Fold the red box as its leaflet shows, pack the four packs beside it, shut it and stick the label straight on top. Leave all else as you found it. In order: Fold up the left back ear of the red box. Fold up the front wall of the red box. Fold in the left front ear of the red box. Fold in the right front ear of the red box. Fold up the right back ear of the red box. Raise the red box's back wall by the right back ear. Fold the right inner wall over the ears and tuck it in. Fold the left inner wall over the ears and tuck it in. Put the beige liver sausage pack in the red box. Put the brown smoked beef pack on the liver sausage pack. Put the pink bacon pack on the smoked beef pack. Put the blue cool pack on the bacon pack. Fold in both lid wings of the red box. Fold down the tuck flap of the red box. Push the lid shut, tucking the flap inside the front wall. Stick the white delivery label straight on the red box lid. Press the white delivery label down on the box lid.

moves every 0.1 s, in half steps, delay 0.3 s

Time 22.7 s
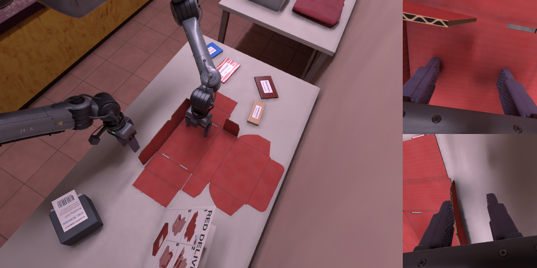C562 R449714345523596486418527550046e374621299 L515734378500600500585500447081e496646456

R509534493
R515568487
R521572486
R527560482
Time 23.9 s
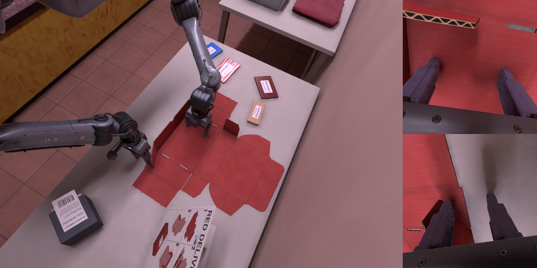C562 R465729340518598488417522551046e384635311 L515734378500600500585500447081e496647456

R516472553509500517500
R514476555509500517492
R520486554507500513500
R525496546504500506471
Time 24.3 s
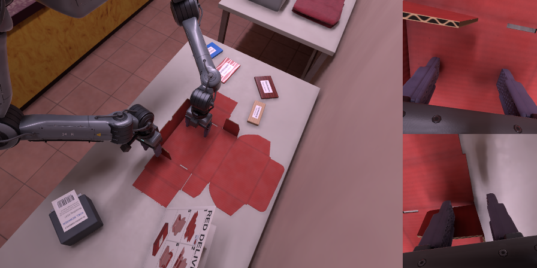C562 R472723349508600495415509552046e388644330 L515734378500600500585500447081e496646456

R526502528502500504500
R521504510
R516504501
hold
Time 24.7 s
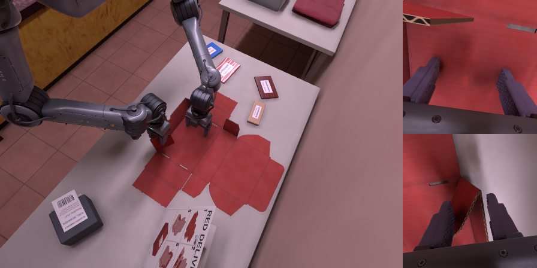C562 R476721360500600499415500552035e395648343 L515734378500600500585500447081e496646456

hold
R500500500500500500491
hold
hold
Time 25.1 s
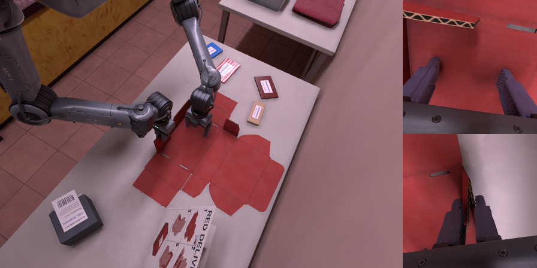C562 R479721360499600500415500552018e397649343 L515734378500600500585500447081e496647456

hold
hold
hold
R496500500502498500518
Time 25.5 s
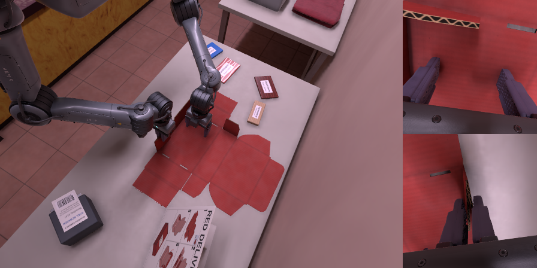C562 R479721360500600499415500553012e397649343 L515734378500600500585500447081e496647456

hold
hold
hold
hold
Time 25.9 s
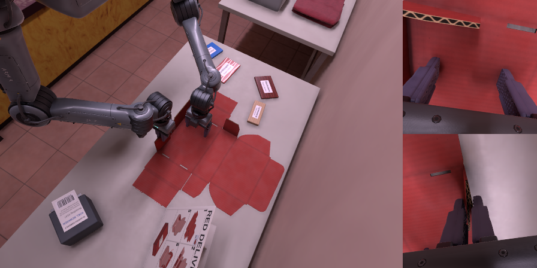C562 R479721360500600500415501553012e397648342 L515734378500600500585500447081e496647456

hold
hold
hold
hold
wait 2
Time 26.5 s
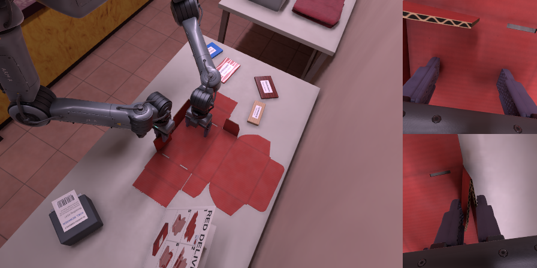C562 R479721360500600500415500552030e397648343 L515734378500600500585500447081e496646456

hold
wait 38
R502494498500500500520
R504480494
R511458489500502500540
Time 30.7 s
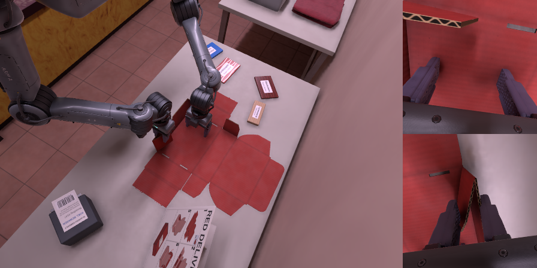C562 R478721360500600500415500552030e397649343 L515734378500600500585500447081e496647456

R515436481500506500540
R523440466498522500539
R530468444498544502500
R539488429498558502506
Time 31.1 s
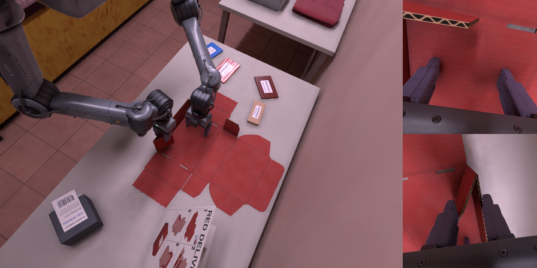C562 R481712358500600501416500554050e397649355 L515734378500600500585500447081e496646456

R544494427500562500500
R543498429500562500491
R543504429500564500500
R543512431500564500490
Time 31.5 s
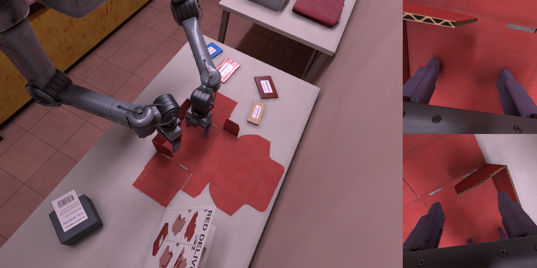C562 R489708345500600500443499582075e405650359 L515734378500600500585500447081e496647456

R541524435500562498500
R539534439502562498500
R536542443504562498500
R538546445504564498500
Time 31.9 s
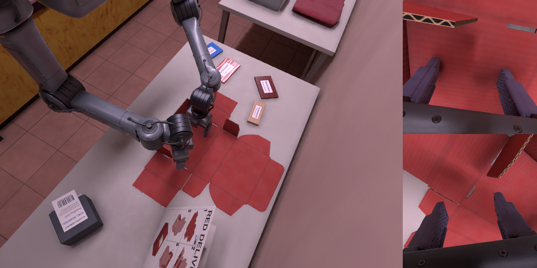C562 R498711330500600501488499599065e414650353 L515734378500600500585500447081e496647456

R536548445502562500500
R532552452502552500500
R521558465502536498500
R511558481500520498500
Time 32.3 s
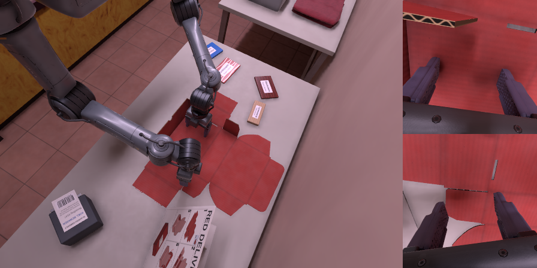C562 R506721318501600504536495593065e424648346 L515734378500600500585500447081e496647456

R503548492
R500530498
R500514500
hold
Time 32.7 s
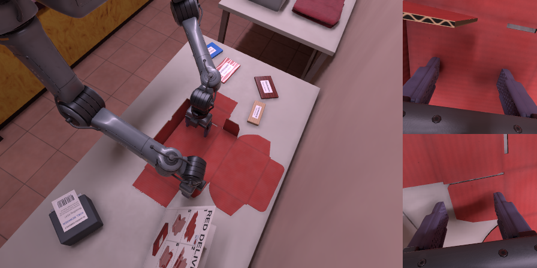C562 R510733313503600505552494585065e430647342 L515734378500600500585500447081e496647456

hold
R503502508
R509502515
R511502519
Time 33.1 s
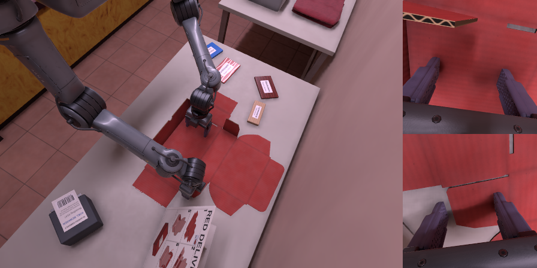C562 R510734313503600504552495585065e430646341 L515734378500600500585500447081e496646456

R511500519
R505494514
R505486514
R507476515
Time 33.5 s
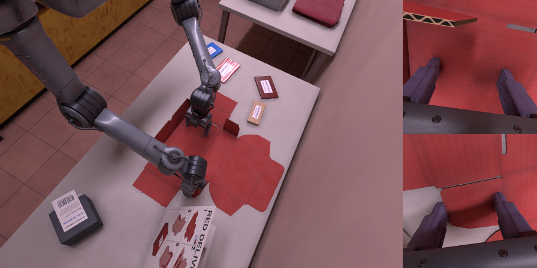C562 R511734314502600504552496585066e431646342 L515734378500600500585500447081e496647456

R509468519
R512464523
R514462529
R519462538
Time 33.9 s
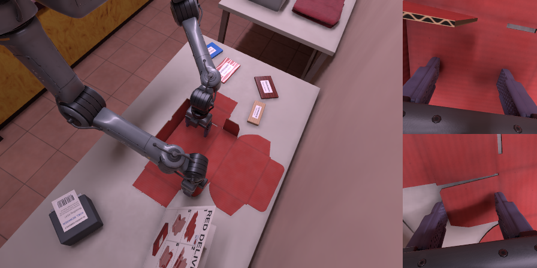C562 R511729315502600503552496585067e430647343 L515734378500600500585500447081e496647456

R521466544504498498488
R524472548
R524480550506500498473
R526492550
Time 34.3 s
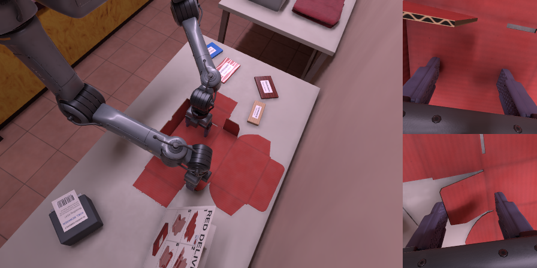C562 R514720319502600503552497585067e429647346 L515734378500600500585500448081e496646456

R528506556506498496475
R528526556
R524540550504498498497
R515554535
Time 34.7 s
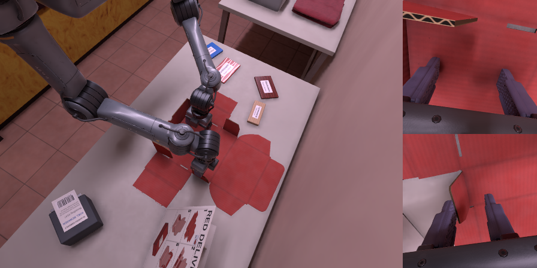C562 R520715329502600503552496585028e432647348 L515734378500600500585500448081e496646456

R508562523
R510552521
R513540519
R507532511
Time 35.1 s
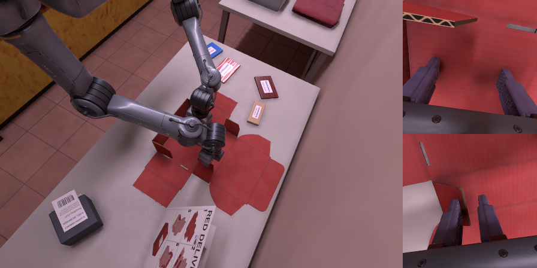C562 R524724337502600505552495585025e437645349 L515734378500600500585500448081e496647456

R504524506
hold
hold
R500502500
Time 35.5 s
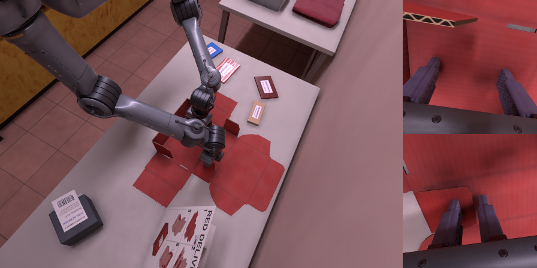C562 R526732340502600505552495585025e442643349 L515734378500600500585500448081e496647456

hold
R498496498
R495462492
R491424483
R492412475
R495420465500500500488
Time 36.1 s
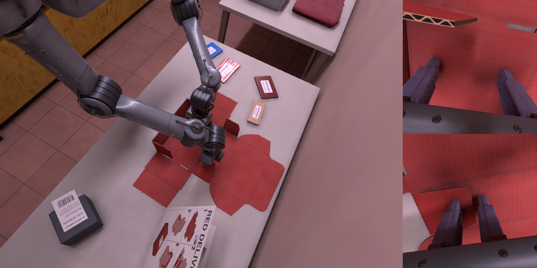C562 R526728340503600505552494585025e440644349 L515734378500600500585500448081e496647456

R506446444498500502500
R520474423494500504475
R531490410494500506500
R529498414494500506500
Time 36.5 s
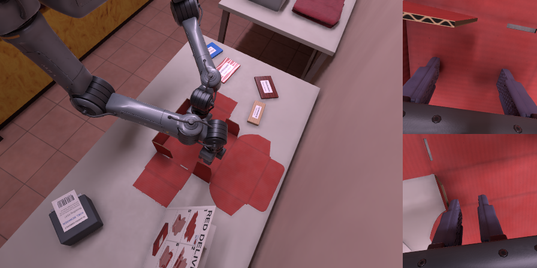C562 R525712332503600504552495585025e436645349 L515734378500600500585500448081e496646456

R518498443
hold
hold
hold
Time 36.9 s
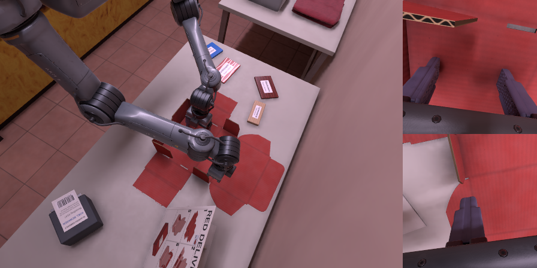C562 R531711316499600500552500586000e446641340 L515734378500600500585500448081e496647456

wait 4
R498502498
hold
hold
R500500498
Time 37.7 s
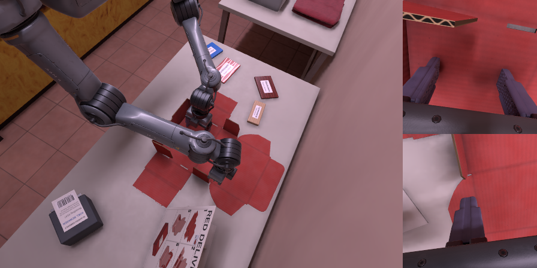C562 R531711316500600500552500586000e445641340 L515734378500600500585500447081e496647456

hold
R500504498
R498524500
R496546500
R494558500
R494554500
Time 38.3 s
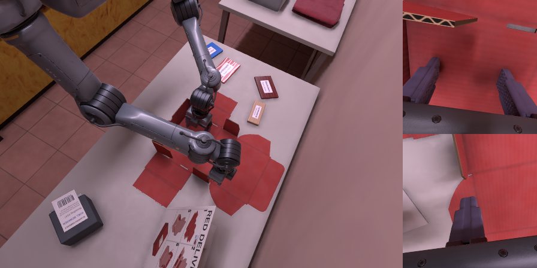C562 R531712315500600500552500586000e446640340 L515734378500600500585500447081e496647456

R490532503
R485508507
R485490507
R487480507
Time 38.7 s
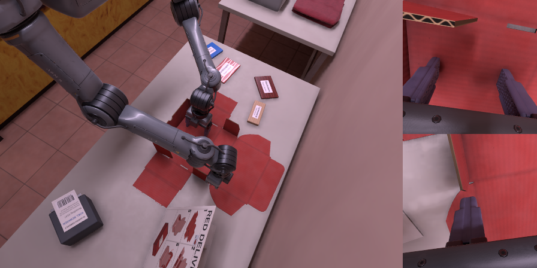C562 R530723316499600500552500586000e447640339 L515734378500600500585500447081e496647456

R483474509
R475472512
R467472518498500500500
R458474523498500498500
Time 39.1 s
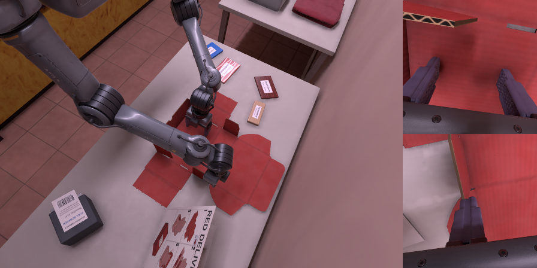C562 R527720317500600500552500586000e442642341 L515734378500600500585500447081e496647456

R450480528498500498500
R446486530496500496500
R441496534496500494500
R439506532495500492500
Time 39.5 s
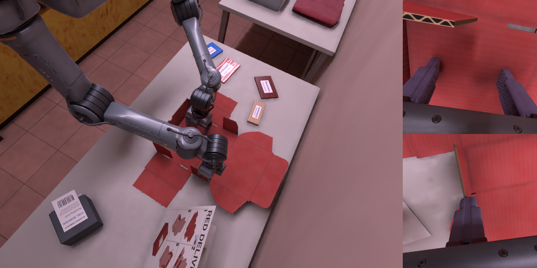C562 R522713321503600498552500586000e431647345 L515734378500600500585500447081e496647456

R444514530493500489500
R446520528493500489500
R452526526491500487500e424498470
R456530525491500485500e429492457
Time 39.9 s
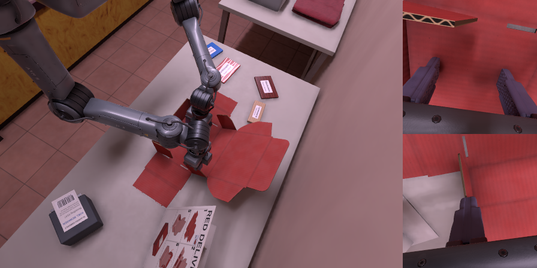C562 R513710326510599494552500586000e419649347 L515734378500600500585500447081e496647456

R462532519493500487500
R471532516493500489500
R479530510495500492500
R486528505496500494500
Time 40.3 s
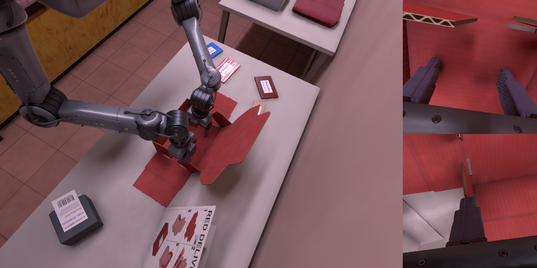C562 R502712333521597487552500586000e399648339 L515734378500600500585500447081e496646456

R492524501
hold
hold
hold
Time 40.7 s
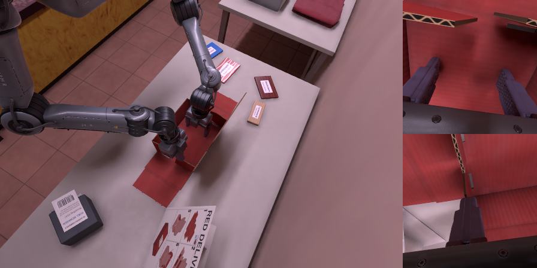C562 R497716336526595484552500586000e395646334 L515734378500600500585500447081e496646456

L496488504
L494452506
L498420504
R502510496 L500414504
